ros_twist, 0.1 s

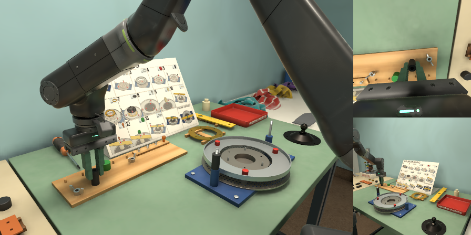R 652 -115 895, 0 0 -100, 50 87 0, 18. Base. Camera 320 348 1239, 24 -91 -34, -96 -27 2

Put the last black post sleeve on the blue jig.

twist: {linear: {x: -0.008, y: -0.001, z: 0.011}, angular: {x: 0.00, y: 0.00, z: 0.00}}
gripper: {position: 0.000}
cmd_vel: {linear: {x: 0.000, y: 0.000}, angular: {z: 0.00}}
